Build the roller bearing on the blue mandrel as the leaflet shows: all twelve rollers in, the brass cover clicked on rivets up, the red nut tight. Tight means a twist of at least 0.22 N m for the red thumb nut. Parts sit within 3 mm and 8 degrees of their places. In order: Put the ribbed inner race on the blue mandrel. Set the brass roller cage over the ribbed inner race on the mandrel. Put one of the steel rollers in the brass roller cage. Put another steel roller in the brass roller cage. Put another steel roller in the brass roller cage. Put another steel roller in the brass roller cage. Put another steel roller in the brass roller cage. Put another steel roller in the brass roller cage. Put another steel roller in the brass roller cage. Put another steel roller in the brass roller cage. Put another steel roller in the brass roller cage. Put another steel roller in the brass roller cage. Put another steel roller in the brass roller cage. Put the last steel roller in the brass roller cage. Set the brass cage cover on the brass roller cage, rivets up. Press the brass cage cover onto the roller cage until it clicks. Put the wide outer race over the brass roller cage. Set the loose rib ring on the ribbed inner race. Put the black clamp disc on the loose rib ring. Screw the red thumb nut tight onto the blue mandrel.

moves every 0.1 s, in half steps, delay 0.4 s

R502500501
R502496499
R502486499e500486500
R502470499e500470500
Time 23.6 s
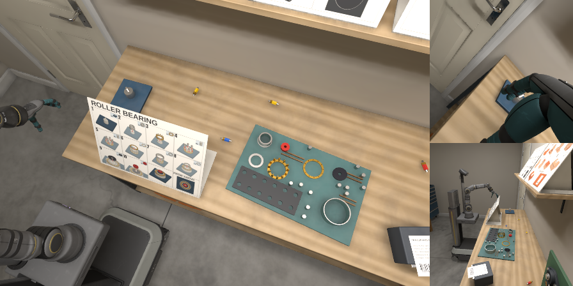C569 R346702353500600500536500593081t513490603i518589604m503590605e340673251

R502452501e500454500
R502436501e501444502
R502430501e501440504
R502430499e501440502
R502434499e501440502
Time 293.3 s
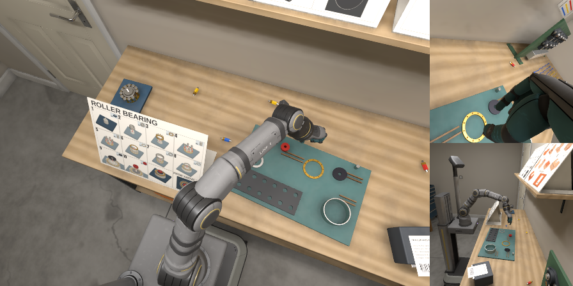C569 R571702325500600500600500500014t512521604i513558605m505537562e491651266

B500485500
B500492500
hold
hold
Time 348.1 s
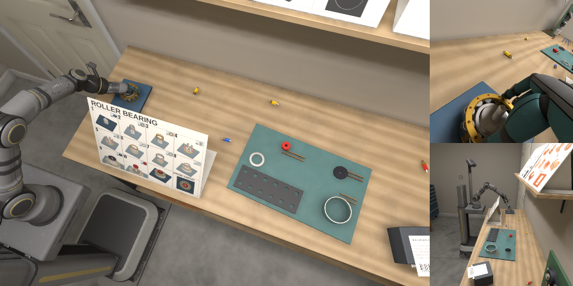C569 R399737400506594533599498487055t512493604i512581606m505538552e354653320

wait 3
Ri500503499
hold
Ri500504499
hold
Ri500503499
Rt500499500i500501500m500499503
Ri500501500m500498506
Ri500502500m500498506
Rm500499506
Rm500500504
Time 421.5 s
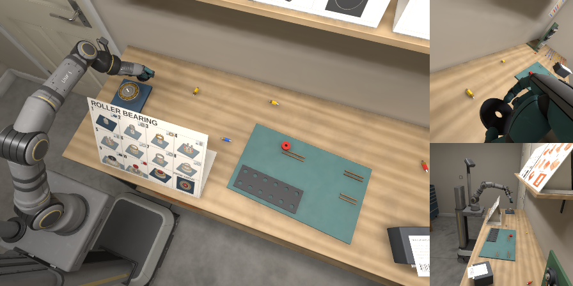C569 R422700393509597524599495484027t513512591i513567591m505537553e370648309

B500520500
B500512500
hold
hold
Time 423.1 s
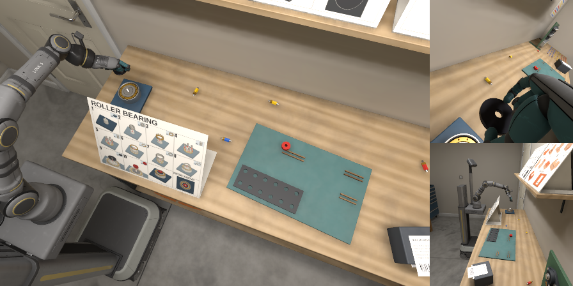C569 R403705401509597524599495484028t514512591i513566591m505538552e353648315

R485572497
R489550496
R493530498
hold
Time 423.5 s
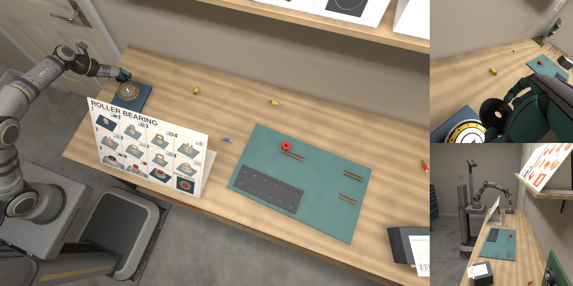C569 R400718400509597524599495484028t514512591i513566591m505538552e353650318

hold
hold
hold
R502518499508500491500
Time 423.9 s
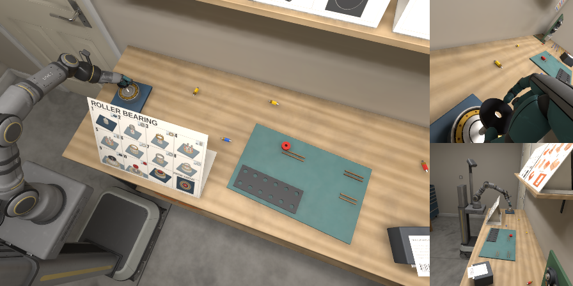C569 R398724400509597524599495484028t514512591i513566591m505538552e353651319

R502538499514500485500
R500548500515500484500
R500546500
R500540500
R500538500
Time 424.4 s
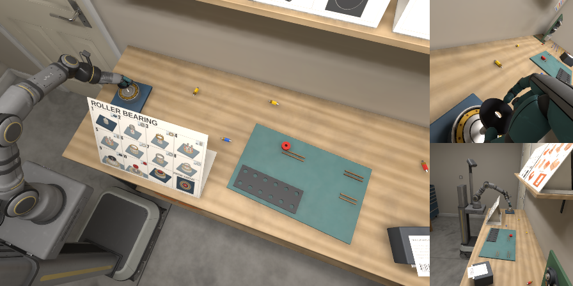C569 R399726400512596527598492484028t514512591i513566591m505538552e353651319

R502536499
R502534499
R500524500
hold
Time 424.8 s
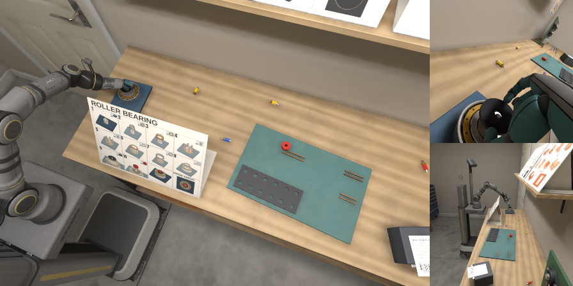C569 R399733400516594531598489483028t514512591i513566591m505538552e352652321

hold
hold
R503502500t499503500i500496499
Rt500501500i500499500
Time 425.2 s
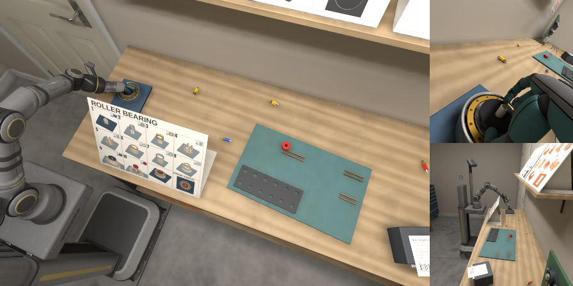C569 R398737400516594531598489483028t514512591i513566591m505538552e353653323

R503500500t500499500i500501500
R503494500i500501500
R503474500497496503500t499497501i500502500
R504444502493490504500t500497501i500503500e505480472
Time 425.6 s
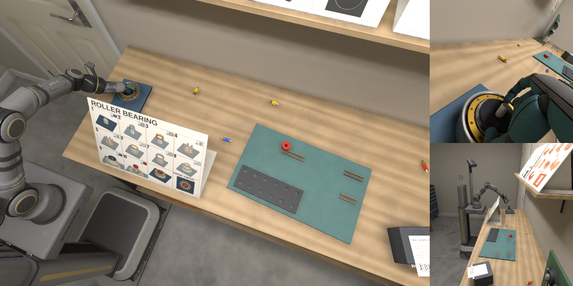C569 R398737400516594531598489484028t514512591i513566592m505538552e353653323

R510404499488480508500t500496502i500504502e508470454
R520374499484470512500t500498501m500499504
R544362499479464515500t499499501m500500505
R567368495479462515500t499500500m500500506
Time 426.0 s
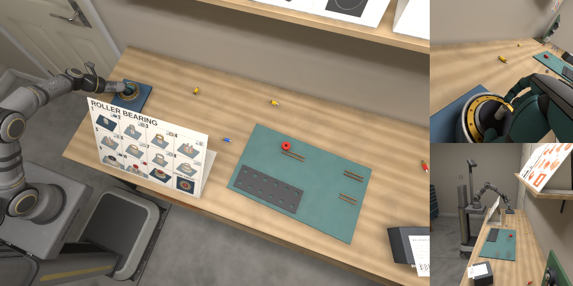C569 R399734400515594530598489485031t514509591i513568592m505538552e353652322

R577396494482468513500m500500505
R573424493487476509500m500499504
R551456495492486507500m500499503
hold
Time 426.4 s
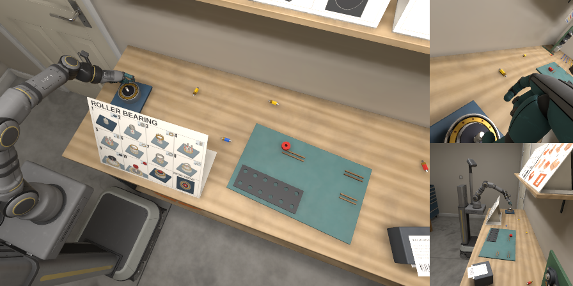C569 R403716400504597523600495501035t513507593i513571594m505537557e355648314

Rm500500501
Rm500500501
hold
hold
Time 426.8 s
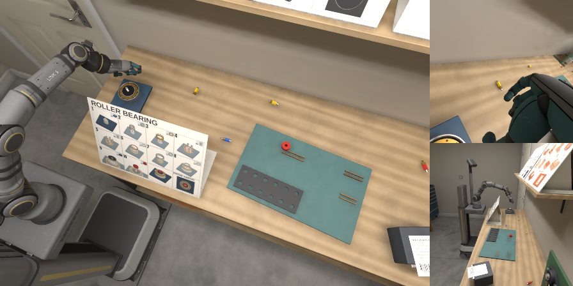C569 R412706399498598518599500511034t513508592i513571594m505536561e359649312

hold
B500496500
B500490500
B500481500
B500473500
B499465500
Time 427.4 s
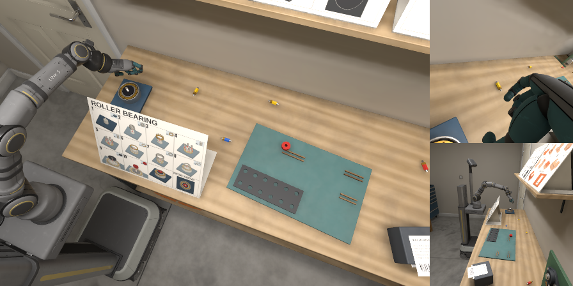C569 R412706399498598518599500512034t513508592i513571594m505536562e359649312

B499458500
B499451500
B500444500
B499439500
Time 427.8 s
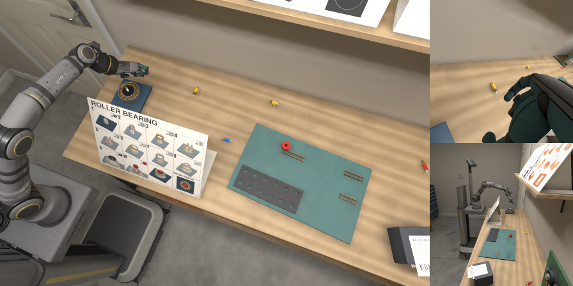C569 R422706395498598517599500512034t513508592i513571594m505536562e368649309

B499434501
B499430501
B500426500
B499424500
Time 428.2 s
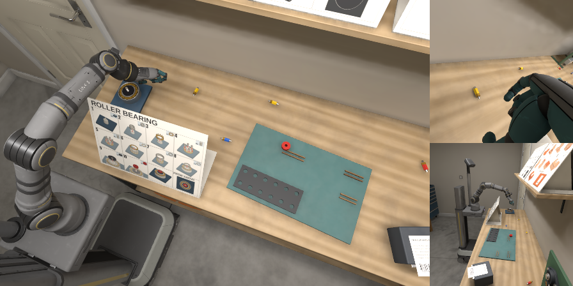C569 R441706387498598518599500512034t513508592i513571594m505536562e388649301

B499422500
B499422500
B499422500
B499423501
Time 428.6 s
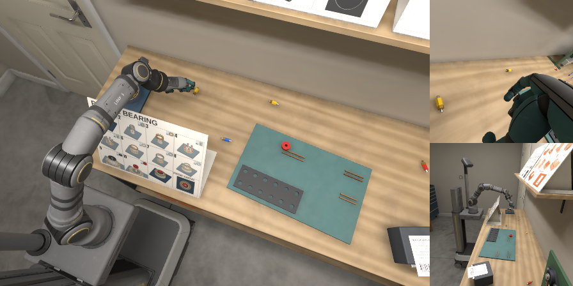C569 R468706376498598518599500512034t513508592i513571594m505536562e415649290

B499424501
B499427500
B499431500
B499435500
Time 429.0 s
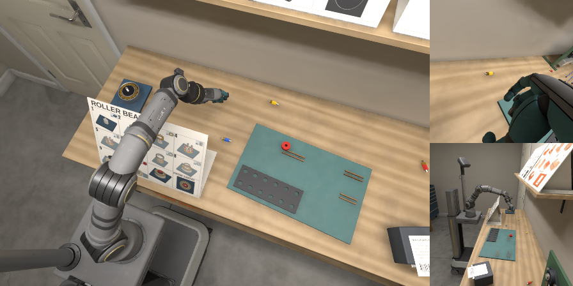C569 R497706364498598518599500512034t513508592i513571594m505536562e444649278

B499440500
B499446500
B500453500
B500460500
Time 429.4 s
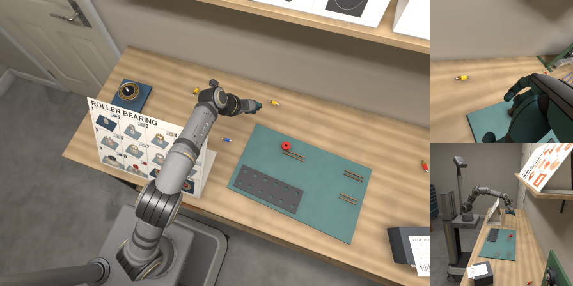C569 R526706353498598518599500512034t513508592i513571594m505536562e469649268

B500467500
B499475500
B500483500
hold
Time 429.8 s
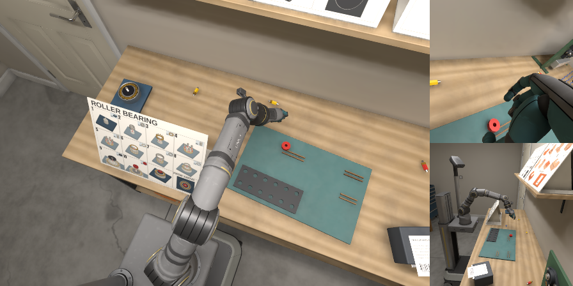C569 R541706347497598518599500512034t513508592i513571594m505536562e488649260

hold
hold
hold
hold
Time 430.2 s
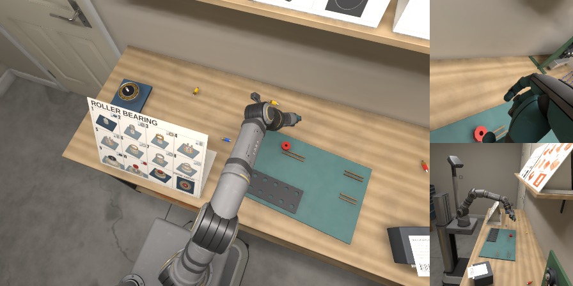C569 R548706344497598518599500512034t513508592i513571594m505536562e495649257

R510518494
R518538487
R533568477
R542588469
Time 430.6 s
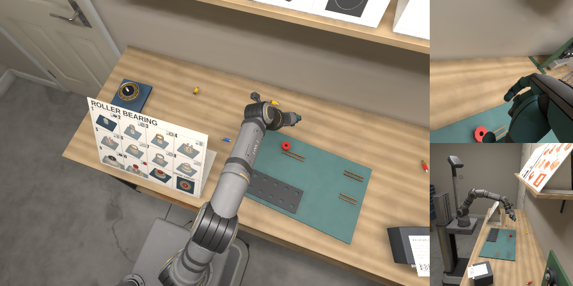C569 R548706344498598518599500512034t513508592i513571594m505536562e495649258

R548602464
R547604465
R539594472
R528576481
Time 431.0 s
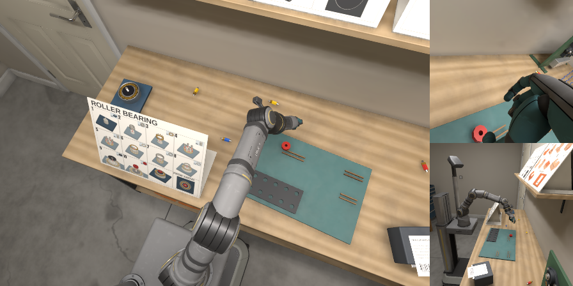C569 R551714342498598517599500512034t513508592i513571594m505536562e496650257

R516550488
R508526493
hold
hold
